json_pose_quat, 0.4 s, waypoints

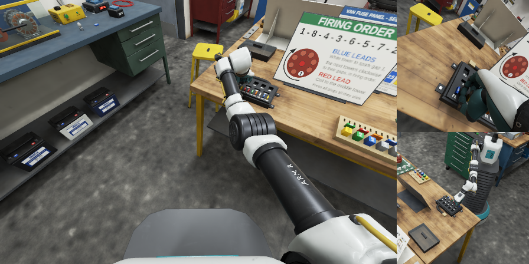R 738 -206 36, 0 1 -100, 84 -55 0, 0, tips 16 36 108, 20 47 105, 7 45 63, -10 43 56, -22 42 51. Base. Camera 101 0 531, 59 -1 -81, -1 -100 0
{"arm": {"position": [0.738, -0.206, 0.036], "rotation": [0.003, -0.880, -0.474, -0.002], "gripper": 0.000, "thumb": [0.016, 0.036, 0.108], "index": [0.020, 0.047, 0.105], "middle": [0.007, 0.045, 0.063], "ring": [-0.010, 0.043, 0.056], "little": [-0.022, 0.042, 0.051]}, "base": [0.000, 0.000, 0.000]}

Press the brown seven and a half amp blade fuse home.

{"arm": {"position": [0.738, -0.208, 0.040], "rotation": [0.000, -0.882, -0.471, -0.004], "thumb": [0.019, 0.053, 0.099], "index": [0.021, 0.041, 0.101], "ring": [-0.010, 0.043, 0.057], "little": [-0.021, 0.042, 0.052]}, "base": [0.000, -0.001, 0.000]}
